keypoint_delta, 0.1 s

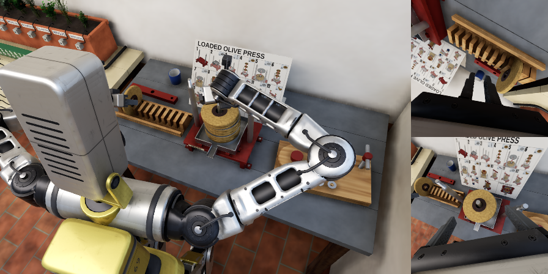R -10 656 624, -6 82 57, 99 0 10, 110. L -380 821 790, 47 71 53, -88 32 35, 22. Base. Camera 999, -8 81 59, 100 9 0

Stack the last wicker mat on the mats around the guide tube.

R500500500 L475501517476503507479515504 B500500500
